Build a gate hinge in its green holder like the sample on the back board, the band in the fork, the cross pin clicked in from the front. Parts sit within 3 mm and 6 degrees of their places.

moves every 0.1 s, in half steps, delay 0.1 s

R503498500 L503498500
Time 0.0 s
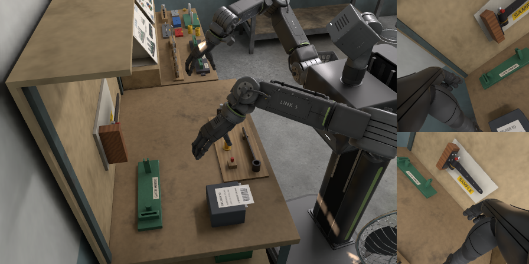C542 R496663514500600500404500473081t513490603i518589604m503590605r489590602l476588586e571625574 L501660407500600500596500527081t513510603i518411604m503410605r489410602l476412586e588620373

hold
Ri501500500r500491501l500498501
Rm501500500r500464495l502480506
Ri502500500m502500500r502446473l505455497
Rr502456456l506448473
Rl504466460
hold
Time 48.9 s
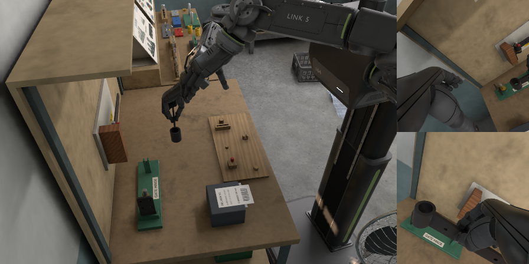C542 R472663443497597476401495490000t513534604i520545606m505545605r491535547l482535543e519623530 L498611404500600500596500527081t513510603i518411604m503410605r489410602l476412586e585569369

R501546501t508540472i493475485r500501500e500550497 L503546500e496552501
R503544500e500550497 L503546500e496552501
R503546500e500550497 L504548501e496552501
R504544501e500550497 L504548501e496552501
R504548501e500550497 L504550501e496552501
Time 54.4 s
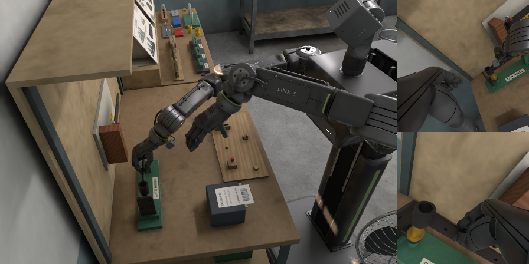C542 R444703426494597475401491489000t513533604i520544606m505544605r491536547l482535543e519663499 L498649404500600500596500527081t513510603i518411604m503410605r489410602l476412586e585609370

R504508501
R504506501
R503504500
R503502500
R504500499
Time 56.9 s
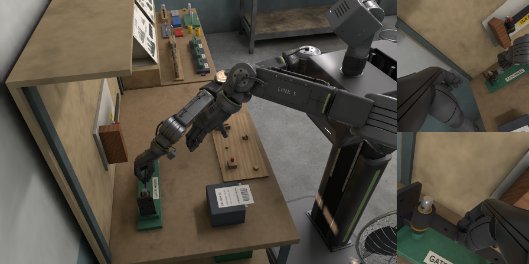C542 R444714426495596474401492490000t513533604i520544606m505544605r491536547l482535543e520669497 L498649404500600500596500527081t513510603i518411604m503410605r489410602l476412586e585609370

Rt501500500i500499500m500499500
Rt500499500i501501500m500501500
Rt501499500i502501500m503502500
R503500503t501499499i501502499m501502499
Rt501498500i500502500m501502500
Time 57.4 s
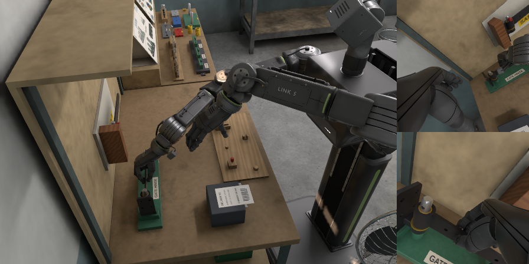C542 R444714426495596474401492490004t512531604i519547606m504547605r491536547l482535543e520669497 L498649404500600500596500527081t513510603i518411604m503410605r489410602l476412586e585609370

Rt501492500i500510499m501508500r500500501l500500502
Ri500509500r500498505l500499503
Ri500506500r500499504l501498505
Rt500498500
R504490501r500500502l500500502
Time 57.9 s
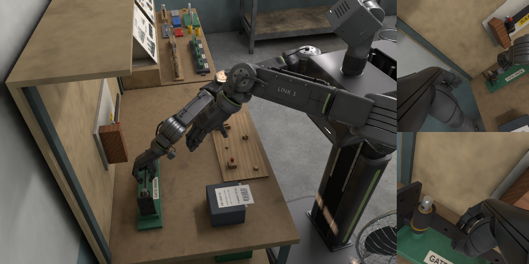C542 R444714426495596474401492490020t513523604i520556605m505555605r491534551l482533547e520669497 L498649404500600500596500527081t513510603i518411604m503410605r489410602l476412586e585609370

R504474501l500500501
R504460501500498500500r500500502l500500501
R503450503500496500500l500499502
R514448509501490501500r500500502l500500501
R535450516504480501500l500500501e487474547
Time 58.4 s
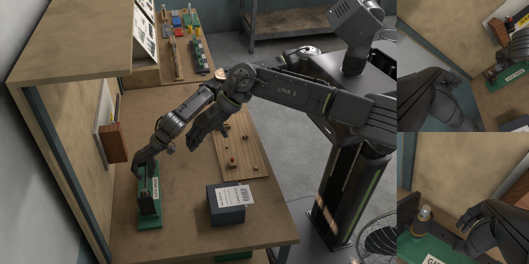C542 R444707426495596474401492489020t513523604i520555606m505555605r491534554l482533549e520667498 L498649404500600500596500527081t513510603i518411604m503410605r489410602l476412586e585609370

R561462524506470503500e487480581
R582478535508462503500r500500501
R597494539508458503500
R603502542511454503500
R604508540510454501500
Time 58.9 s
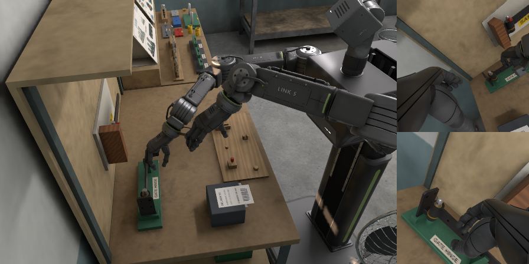C542 R459702431497598478407490465020t513523604i520555606m505555605r492534555l482533550e517663514 L498649404500600500596500527081t513510603i518411604m503410605r489410602l476412586e585609370

R604510540510454501500e508500579
R604512540510454501500e512496578
R607510540510452501500
R607512540511452503500
R607510540511454503500
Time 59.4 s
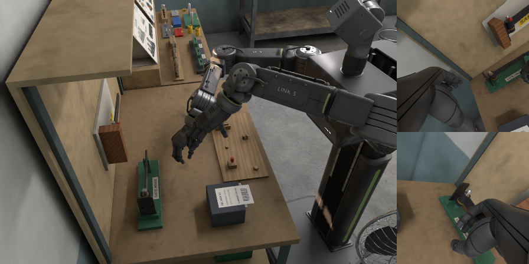C542 R481704440500599485424491436020t513523604i520555606m505555605r492534555l482533550e519663533 L498649404500600500596500527081t513510603i518411604m503410605r489410602l476412586e585609370

R606512539510454501500
R604512540511454500500
R604512540511454500500
R606510539511454503500e518490544
R602512538510456501500
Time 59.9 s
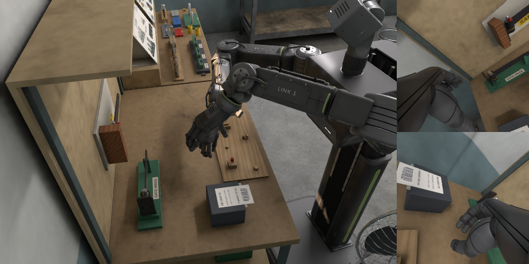C542 R503706449501600494450495414020t513523604i520555606m505555605r492534555l482533550e524664545 L498649404500600500596500527081t513510603i518411604m503410605r489410602l476412586e585609370

R593516535510458501500
R576520529508464500500
R556522520507472501500
R535520513506482500500
R520512506
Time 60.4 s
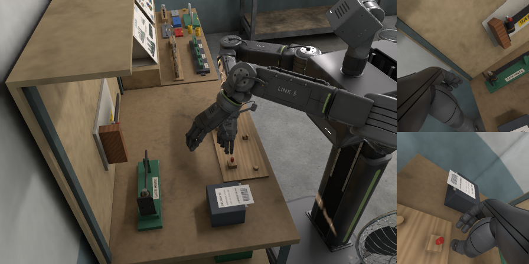C542 R519710455500600500474500403020t513523604i520555606m505555605r492534555l482533550e527663552 L498649404500600500596500527081t513510603i518411604m503410605r489410602l476412586e585609370

hold
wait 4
R501498499
R500500497
hold
hold
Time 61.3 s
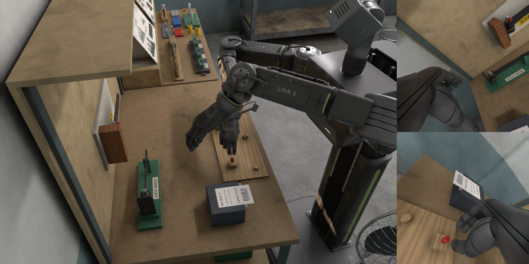C542 R521711455500600501477501403020t513523604i520555606m505555605r492534555l482533550e527664553 L498649404500600500596500527081t513510603i518411604m503410605r489410602l476412586e585609370

hold
R503508500t500497500i500503499m500504500
R503520497497500500500i500504499
R503532497i500503500
R501538499
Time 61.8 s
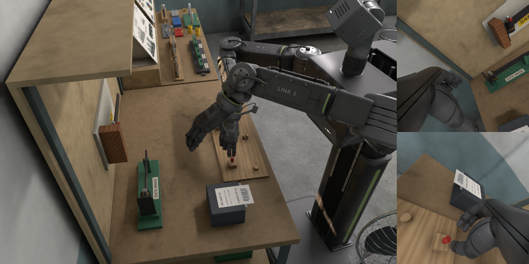C542 R521713455500600500477500403025t513521604i520558605m505558605r492534555l482533550e527664552 L498649404500600500596500527081t513510603i518411604m503410605r489410602l476412586e585609370

R503540500
R503538500
R503530500
R503522500
R503514500
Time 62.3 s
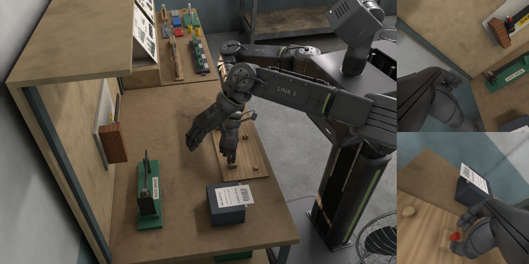C542 R521721455500600500477500403026t513520604i520559605m505559605r492534555l482533550e527669552 L498649404500600500596500527081t513510603i518411604m503410605r489410602l476412586e585609370

hold
hold
hold
Rt500502500i500497500m500498500
Rt500504500i500495500m500496500
Rm500496500
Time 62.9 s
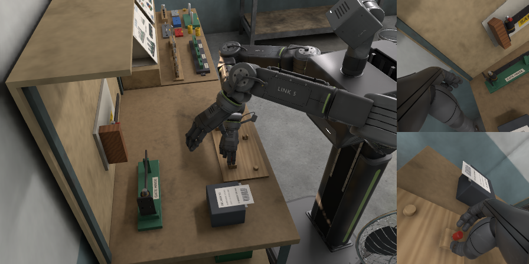C542 R521723455500600500477500403024t513521604i520557605m505558605r492534555l482533550e527670552 L498649404500600500596500527081t513510603i518411604m503410605r489410602l476412586e585609370

Rt500504500i500495500m500496500
Rt500503500i500495500m500495500
Rt500503500i500495500
Rt500503500i500495500m500495500
Rt500503500i500495500m500495500
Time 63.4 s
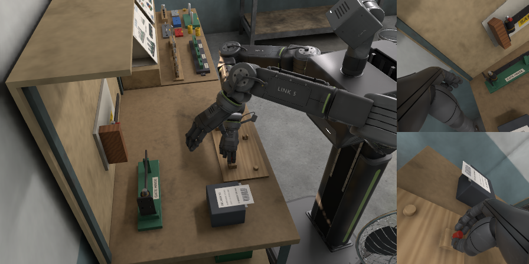C542 R521723455500600500477500403012t513526604i520550605m505551605r492534555l482533550e527670552 L498649404500600500596500527081t513510603i518411604m503410605r489410602l476412586e585609370

Rt500503500i500494500m500495500
Rt500499500i500498500m500495500
Rt500504499i500498499m500499499
Rt501510497i499496498m500498498r500500498l501500499
Rt501515495i499495497m499497497l501500498
